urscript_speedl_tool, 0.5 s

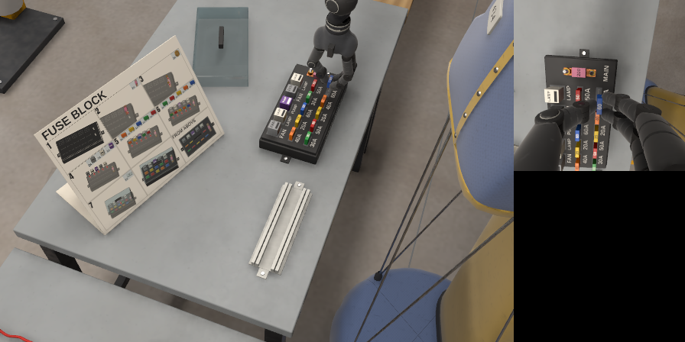R 199 1148 1124, 1 100 0, 93 -1 -36, 5, tips 0 -14 176, 15 13 178, -15 13 178. Base. Camera 1251, 0 81 58, 100 0 0

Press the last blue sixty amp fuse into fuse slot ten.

speedl(in_tool([0.005, 0.000, 0.028, 0.01, -0.01, 0.00]), a=5)
rq_move(255)
set_thumb([0.000, 0.000, 0.000])
set_index([0.000, 0.000, 0.000])
set_middle([0.000, 0.000, 0.000])
set_base([0.000, 0.000, -0.002])
